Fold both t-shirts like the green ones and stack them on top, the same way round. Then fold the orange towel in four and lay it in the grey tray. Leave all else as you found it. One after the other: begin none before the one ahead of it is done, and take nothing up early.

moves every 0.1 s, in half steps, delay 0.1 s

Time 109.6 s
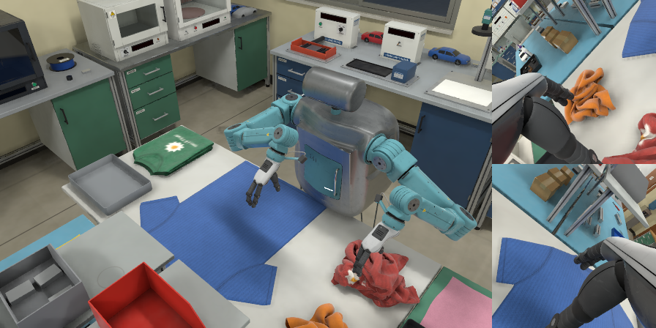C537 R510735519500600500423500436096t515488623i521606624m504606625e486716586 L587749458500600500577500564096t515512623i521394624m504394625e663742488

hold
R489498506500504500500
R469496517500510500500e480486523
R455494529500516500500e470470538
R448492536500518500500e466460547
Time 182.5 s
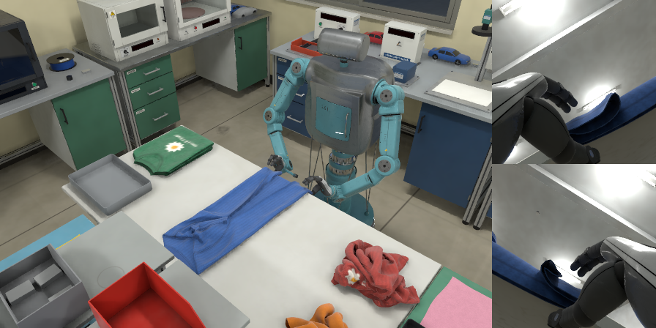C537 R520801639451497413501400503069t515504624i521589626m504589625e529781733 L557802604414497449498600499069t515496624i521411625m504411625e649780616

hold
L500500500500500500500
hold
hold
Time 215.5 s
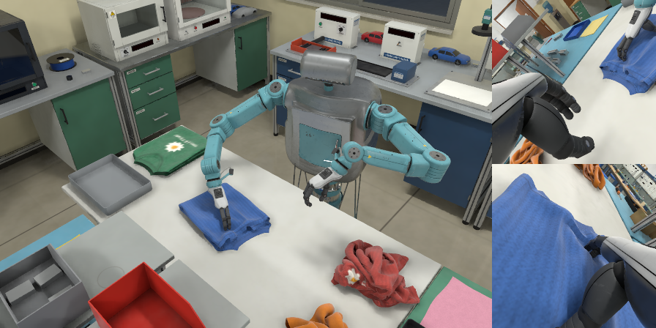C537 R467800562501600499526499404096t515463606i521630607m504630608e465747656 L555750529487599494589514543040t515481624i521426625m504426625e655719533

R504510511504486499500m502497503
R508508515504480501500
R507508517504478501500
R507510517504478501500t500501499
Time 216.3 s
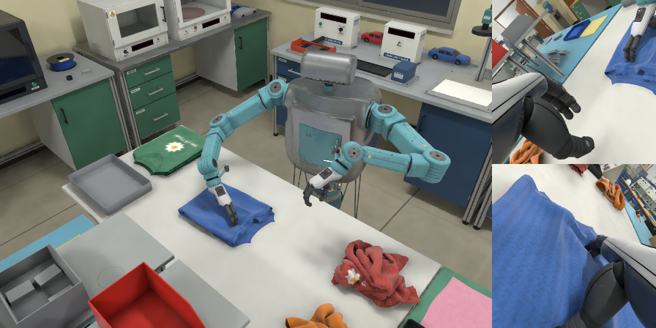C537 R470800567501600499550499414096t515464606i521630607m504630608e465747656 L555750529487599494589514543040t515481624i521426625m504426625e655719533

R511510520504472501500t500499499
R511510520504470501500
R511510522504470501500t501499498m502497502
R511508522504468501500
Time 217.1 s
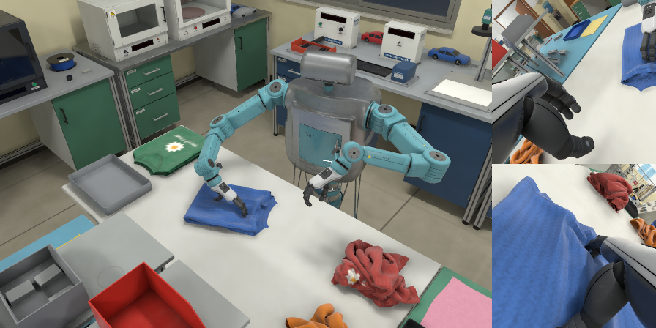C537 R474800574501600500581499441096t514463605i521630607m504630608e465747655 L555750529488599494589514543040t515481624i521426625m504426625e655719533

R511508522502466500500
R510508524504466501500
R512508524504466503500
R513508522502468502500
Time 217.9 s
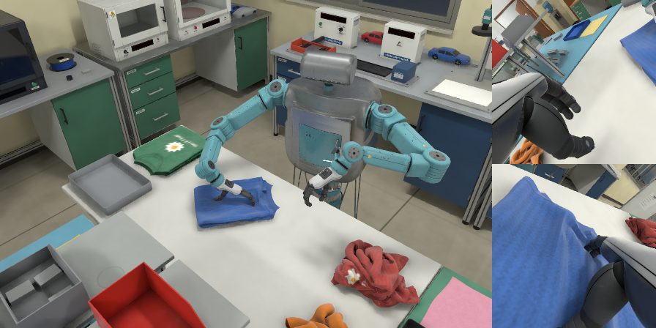C537 R478800582502600501598498483096t515463605i521630607m504630608e466747651 L555750529488599494589514543040t515481624i521426625m504426625e655719533

R511508520502468502500
R511508520502468500500
R511508522502470500500
R509508520502472502500
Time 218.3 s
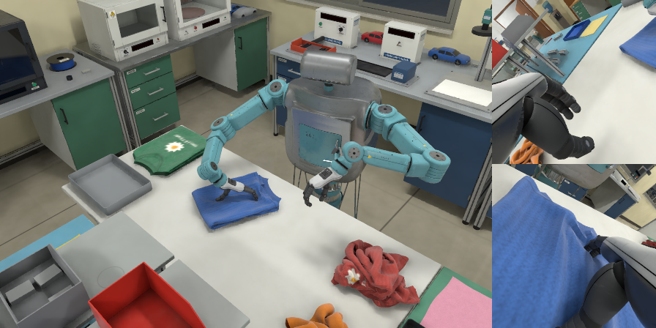C537 R481800586502600500600498505096t516463605i521630607m504630608e466747650 L555750529488599494589514543040t515481624i521426625m504426625e655719533

R509508520502472502500
R509508518502472502500
R509508518502474502500t499499499
R508508515502474502500m501498502
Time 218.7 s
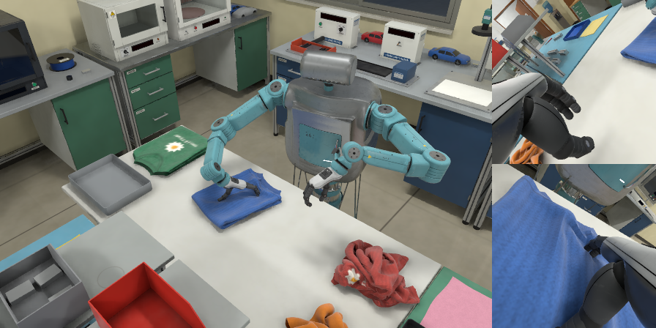C537 R483800589501600501597499523096t516463605i521630607m504630608e467747649 L555750529488599494589514543040t515481624i521426625m504426625e655719533

R508508515502476502500
R508508515502478502500
R506506515502480502500m501497502
R504506511502484502500
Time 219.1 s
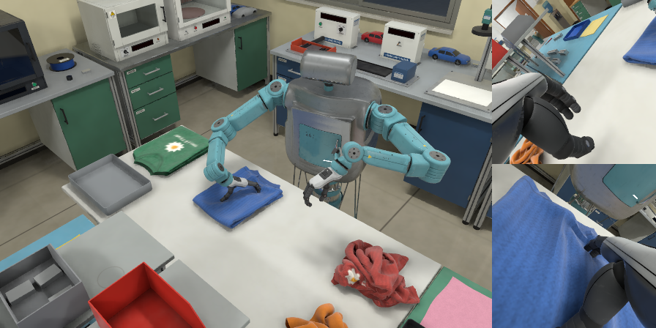C537 R484800592501600501593498538096t515463605i521630607m504631608e467747648 L555750529488599494589514543040t515481624i521426625m504426625e655719533

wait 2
Rt499500499
hold
R503508507
R510508514
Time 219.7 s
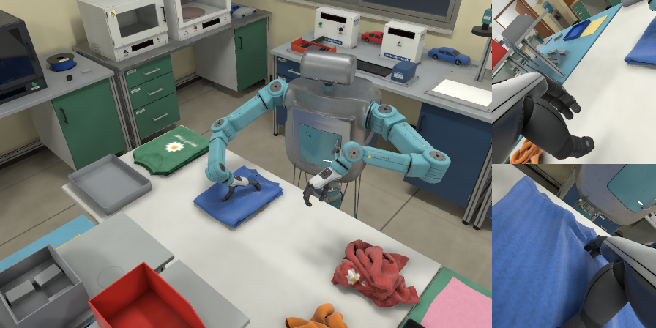C537 R485800593501600502591498542096t515463605i521630607m504630608e467747648 L555750529488599494589514543040t515481624i521426625m504426625e655719533

R515508519m502498501
R519508523500500502500
R522508528
R524508530m501499501
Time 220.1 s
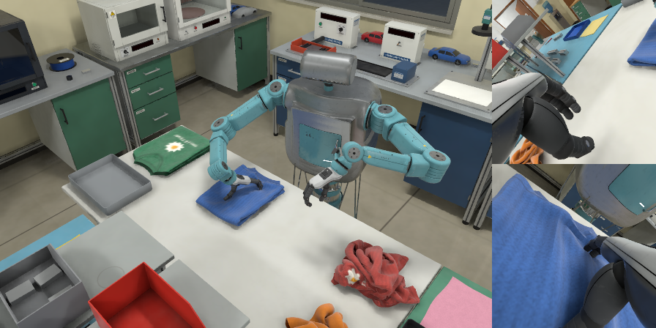C537 R487800596501600501591499542096t513463605i521630607m505629608e466748651 L555750529487599494589514543040t515481624i521426625m504426625e655719533

R526508530t502499499
R525508532500500502500m500499502
R527508533m500499502
R527508533500500502500t502499499
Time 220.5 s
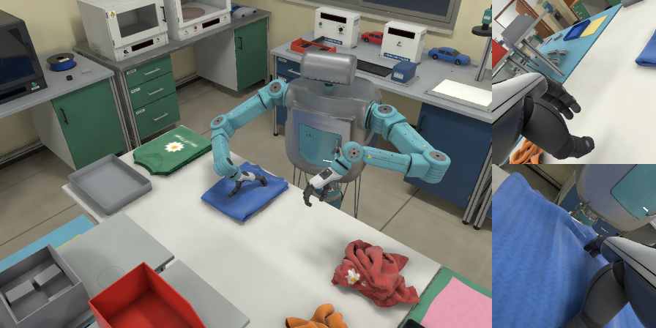C537 R493800602501600501591499542096t514463605i521630607m505630608e465749657 L555750529487599494589514543040t515481624i521426625m504426625e655719533

R527508533
R527508533
R524508530499500504500
R522508528
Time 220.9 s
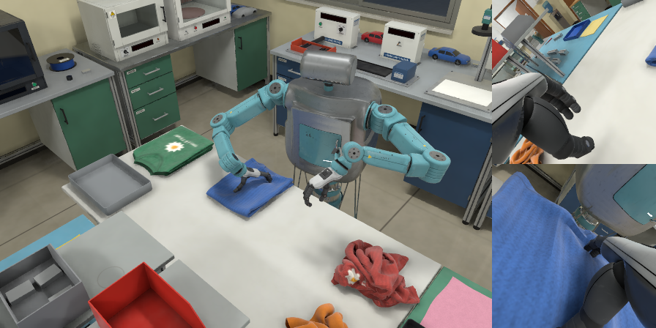C537 R498800608501600500591499541096t515463605i521630607m504631608e465749663 L555750529487599494589514543040t515481624i521426625m504426625e655719533

R520508526
R517508523
R512508516
Rm501498503
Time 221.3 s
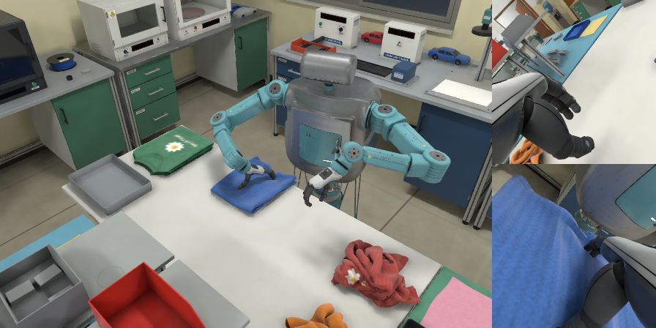C537 R502800613501600500591499541096t515463605i521630607m504631608e464749667 L555750529487599494589514543040t515481624i521426625m504426625e655719533

hold
hold
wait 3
R500480502499504504500m501497502
R498458502499506504500
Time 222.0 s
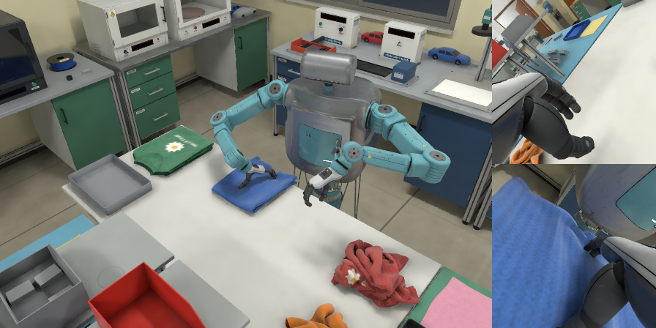C537 R503800614501600500591499541096t515463605i521630607m504631608e464750667 L555750529488599494589514543040t515481624i521426625m504426625e655719533

R496446501499508504500t501500500 L500498500
R496446499500510502500t500501501m499501499
R496456497500514500500
R494470497500520500500m499502498
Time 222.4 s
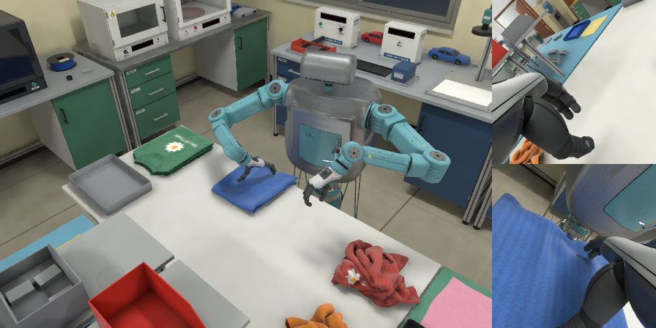C537 R502790614499600500594501535096t516463605i521630607m505629610e462746669 L555750529487599494589514543040t515481624i521426625m504426625e655719533

R488476498500526498500
R486478498499528496500
R485478495498530498500
R483480495500530498500
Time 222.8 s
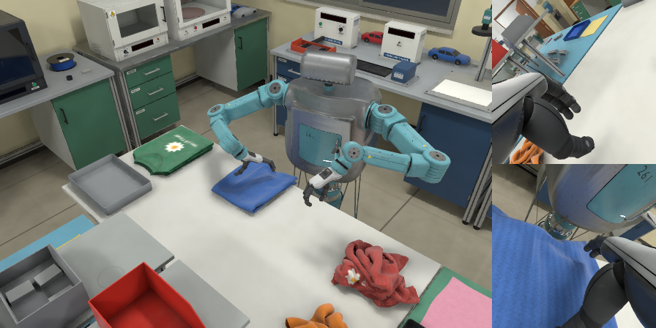C537 R500784613500600500598500519096t515463606i521630607m504631608e461742673 L555750529487599494589514543040t515481624i521426625m504426625e655719533

R479482495501532496500
R476484496499532496500
R474484496498534498500
R472484496498534498500
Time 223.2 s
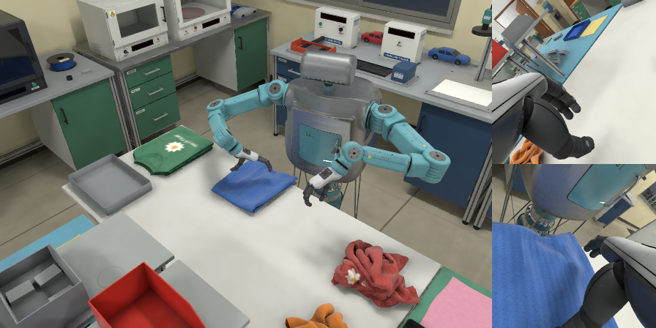C537 R496780612503600499600497495096t515463606i521630607m504631608e460739679 L555750529487599494589514543040t515481624i521426625m504426625e655719533

R471486493499536496500
R469488493499536496500
R468490495498536498500
R470490495498536498500
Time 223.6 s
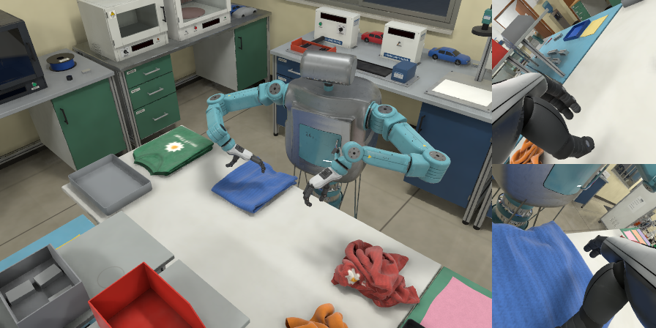C537 R490777611505600498595495469096t515463606i521630607m504631608e460735686 L555750529487599494589514543040t515481624i521426625m504426625e655719533

R472488496499538496500
R472490496497538495500
R474490498494538497500
R474490498492536497500
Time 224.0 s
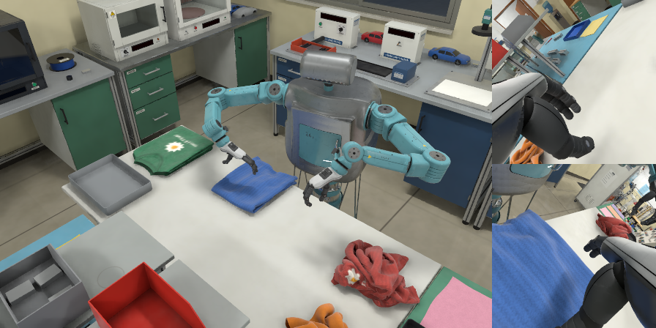C537 R484774610506600495583492444096t515464606i521630607m504631608e460730694 L555750529487599494589514543040t515481624i521426625m504426625e655719533

R474490498490536496500
R474490498490536496500
R476490500490536496500
R476490500490534496500
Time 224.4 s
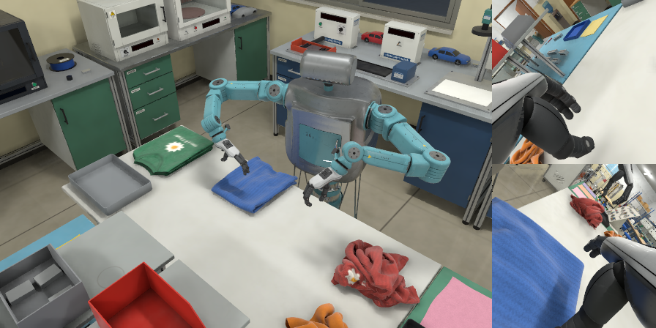C537 R478772609506599487564486424096t515464606i521630607m504631608e462722702 L555750529487599494589514543040t515481624i521426625m504426625e655719533

R476492500492534497500
R478492499492534497500
R478494499492534497500
R478494500492532499500
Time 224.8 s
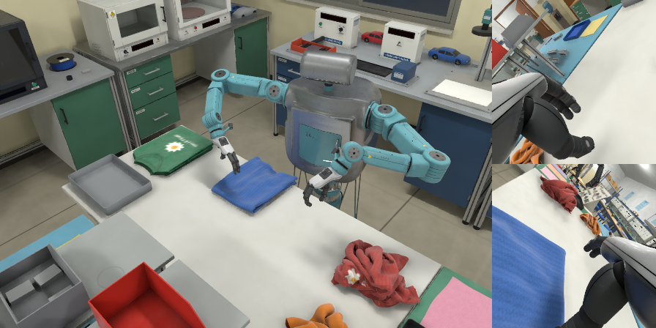C537 R473770609505598480542480412096t515464606i521630607m504631608e465714708 L555750529488599494589514543040t515481624i521426625m504426625e655719533

R478494500492532499500
R480496501492530497500
R480496501492530497500e510482514
R480496501492528499500e509484509
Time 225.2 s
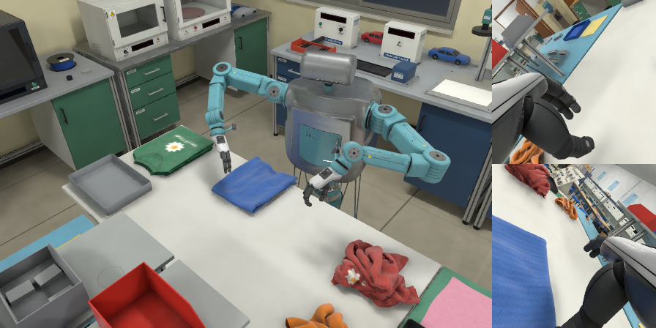C537 R468769608501596474520474405096t515464606i521630607m504631608e467707711 L555750529488599494589514543040t515481624i521426625m504426625e655719533

R482496499492526499500
R486498500494524497500
R486498500494522497500
R486498500494522497500
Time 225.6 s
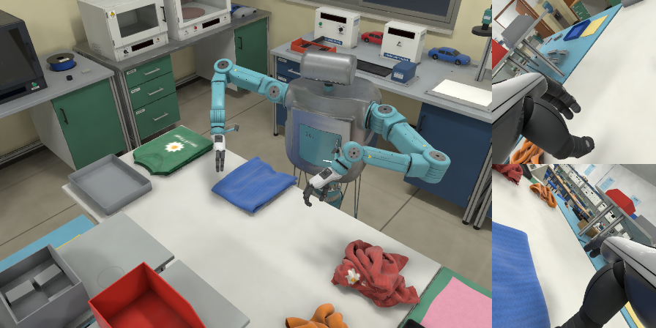C537 R464768608497595469501469405096t515464606i521630607m504631608e468704713 L555750529488599494589514543040t515481624i521426625m504426625e654719533

R486500500496520497500
R488500500496518499500
hold
R498498500
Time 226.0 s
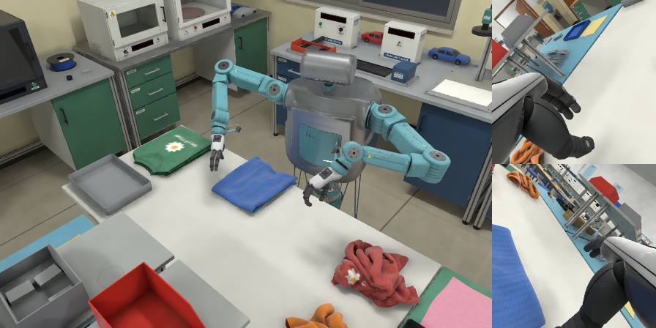C537 R461768608494594467486466407096t515464606i521630607m504631608e469706714 L555750529488599494589514543040t515481624i521426625m504426625e655719533

hold
R498500500
hold
B494498498
B485494494
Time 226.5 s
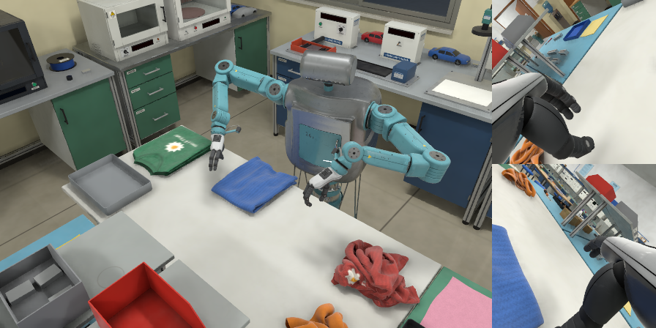C537 R461768608493594466485466407096t515464606i521630607m504631608e469706714 L555750529488599494589514543040t515481624i521426625m504426625e655719533

B474490490
B464486486
B455483483
B448480480
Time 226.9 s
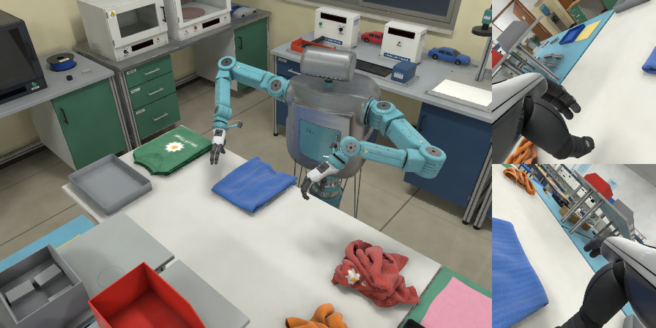C537 R462768622492594467483466408096t515464606i521630607m504631608e473706729 L554750540487599495590514540040t515481624i521426625m504426625e653719542

B444479478
B441478477
B439478476
B440478476
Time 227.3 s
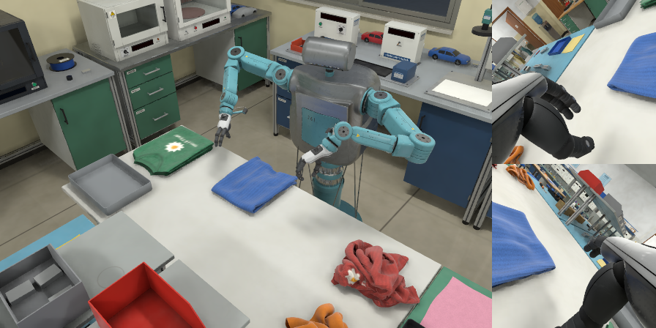C537 R466768656490594467477466409096t515464606i521630607m504631608e484706762 L552750569487599495593514534040t515481624i521426625m504426625e652719564

B444479478
B449480480
B455483482
B463486485
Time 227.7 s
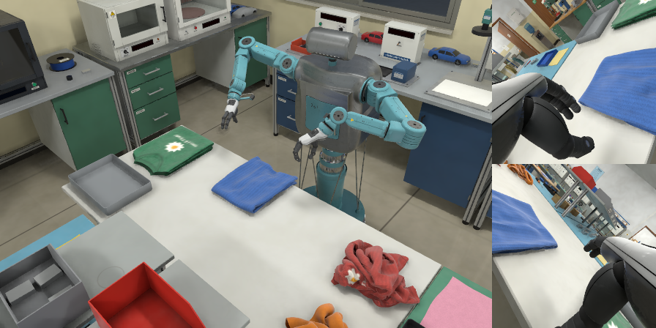C537 R473768691488594468471465411096t515464606i521630607m504631608e498706795 L553750598487599496595514528040t515481624i521426625m504426625e652719586

B473490489
B483493494
hold
hold
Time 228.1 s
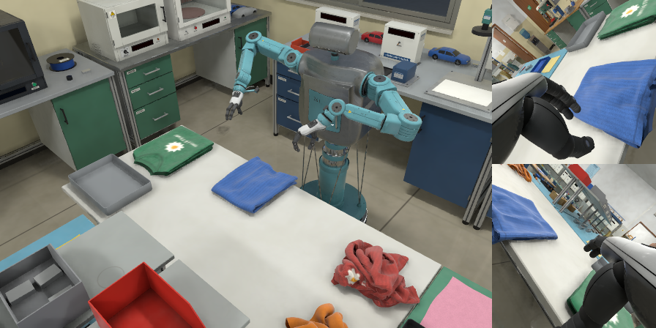C537 R477768709487594468467465412096t515464606i521630607m504631608e506706812 L554750613487599497596514525040t515481624i521426625m504426625e652719598

hold
hold
hold
hold
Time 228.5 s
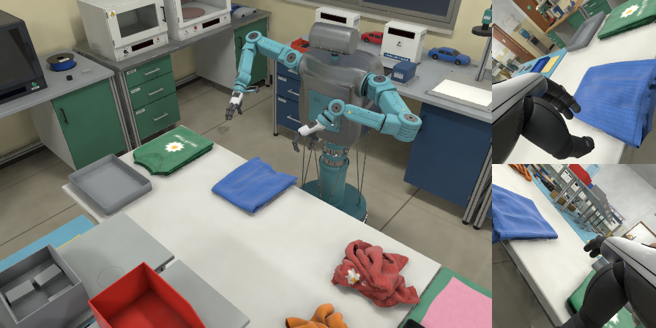C537 R477768709487594468468466412096t515464606i521630607m504631608e506706812 L554750613487599497596514525040t515481624i521426625m504426625e652719597

hold
hold
Rt500502503i500497504m500499501
Rt502508509i500490510m500493506
Rt500517514i500482515m500485513
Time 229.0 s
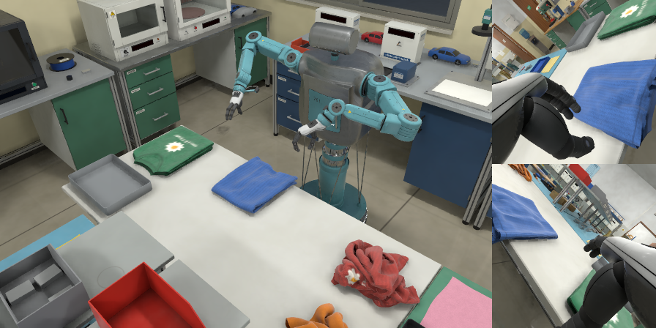C537 R477768709487594468468466412096t515464606i521630607m504631608e506706812 L554750613487599497596514525040t515481624i521426625m504426625e652719598

Rt500519513i500480513m500482514
Rt502517509i500484509m500487510
Rt502510505m500488506
Rt499505502
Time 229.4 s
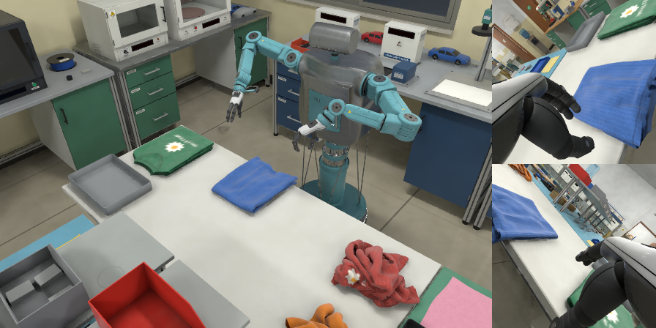C537 R477768709487594468468466412096t516483621i521608623m504614622e506706812 L554750613487599497596514525040t515481624i521426625m504426625e652719598

hold
R502502498t498503501i500494502m500495501 L500502500t500503500i500497500m500497500
R512508486496502501500t499507501i500493501m500494500 L504510503497498506500t500509500i500491500m500491500
R523514471489502504500i500494501 L509518506496496514500t500514500i500486500m500486500
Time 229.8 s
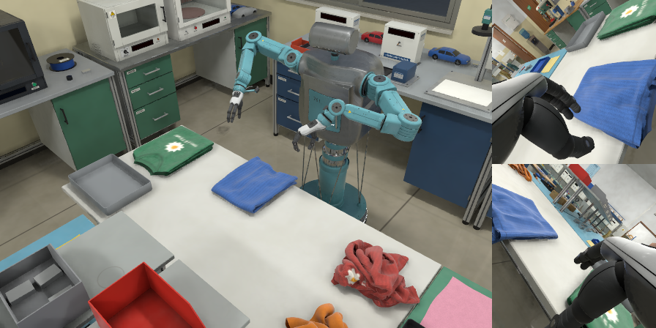C537 R477768709487594468467466412096t515488623i521605624m504606625e506706812 L554750613487599497596514525041t515481624i521425625m504425625e652719598

R533518461485502508500m500495500 L513524508493494519500t500517500i500483500m500483500
R538522455483502507500t500507501i500497500m500498500 L515528510493492521500t500518500i500483500m500483500
R540524452481504507500t500500501i500501500m500498500 L514532512492492523500
R542526450478504509500t500499500i500501500 L517536511490492525500
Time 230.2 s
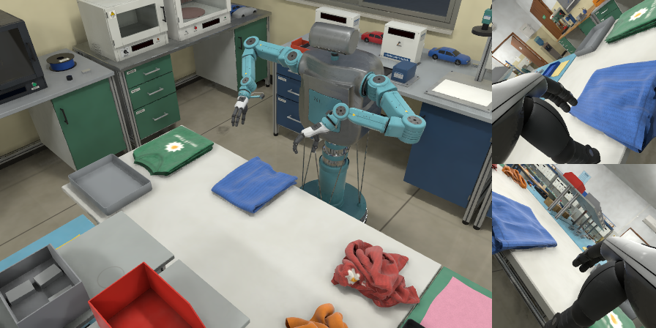C537 R484772701482590460468456416089t515495624i521598625m504600625e503714809 L556755614475596491592527528077t515499625i521406626m504407625e659723599

R545528446476504510500 L517540511490492527500
R545530446476504510500 L514544512489492529500
R545534448474504510500 L512546512489490531500
R544534450474504510500 L513548510489490533500
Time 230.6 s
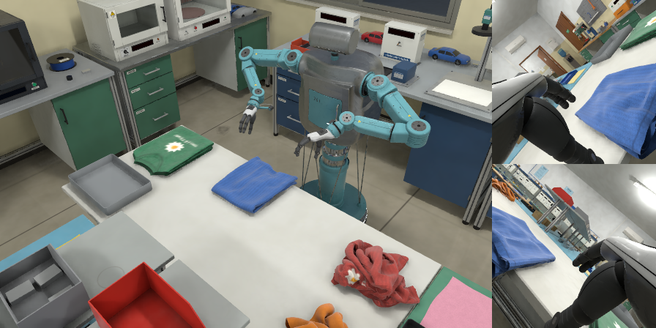C537 R493777689475581446468441426089t515495624i521599625m504599625e496726799 L559763616457589483583546530090t515506624i521401625m504401625e667731603

R542534452474506512500 L511550508487490532500
R539536456474506512500e503582442 L507552505487490532500
R537538459474504512500 L503552507487490532500e505560531
R535536461473502514500 L499554508485492532500e499560532
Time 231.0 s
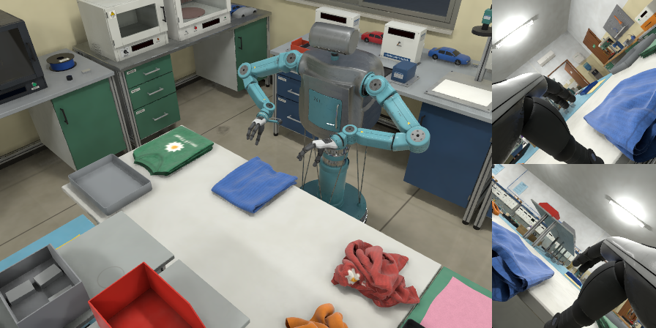C537 R501784679467566433471425440090t515494624i521599625m504599625e495744787 L560773618440575472568566531090t515506624i521401625m504401625e672744609

R534538465473502514500 L494554509483494532500e490564535
R531536469475502514500 L492554515481496531500e484566538
R529536470478504513500 L489554518483496532500e476566539
R527534472478504513500 L487554520483496530500e467562539
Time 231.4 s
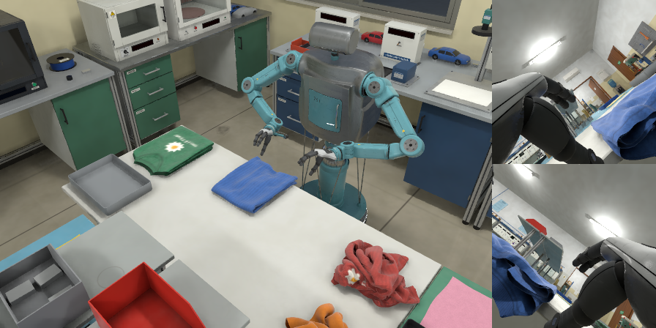C537 R508791671460548422478412457090t515494624i521599625m504599625e500759776 L559784620426555461549583525090t515506624i521401625m504401625e671757617

R524534477478502511500 L486552522486496526500e459558538
R521532481480502511500 L484548522486496524500
R517530482482502509500 L484546522486496522500
R514526486482502509500 L485542520488496522500
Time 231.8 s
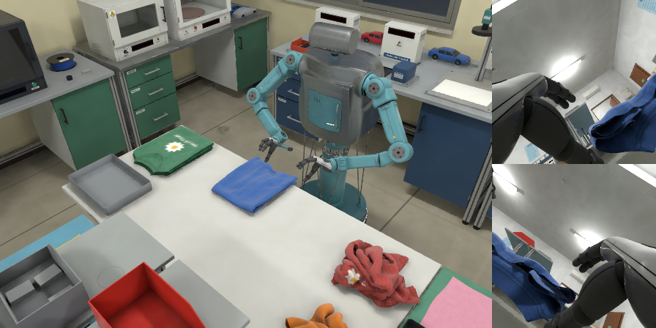C537 R513798665455531416486405472090t515494624i521599625m504599625e508770767 L556795624418535454530594517090t515506624i521401625m504401625e663770625

R512522490485502508500 L485538518491496519500
R509520491487502506500 L488532514492498515500
R507512495 L492518509
R502504498 L498506502
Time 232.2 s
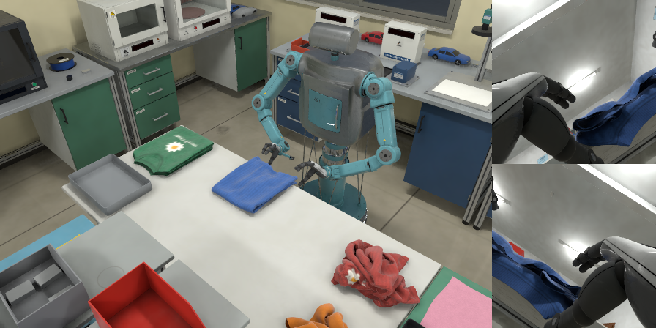C537 R516802663452518414491402484090t515494624i521599625m504599625e514776760 L552802628416519450516598510090t515506624i521401625m504401625e653778633

L500500500500498500500
hold
hold
L500500498
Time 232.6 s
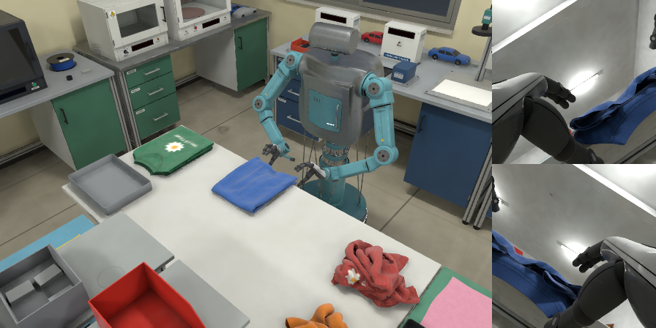C537 R516803663452518414491402485090t515494624i521599625m504599625e515776759 L552803628416517449515599509090t515506624i521401625m504401625e652778633

hold
L500500498
L502500498
R502500498
hold
R500500500
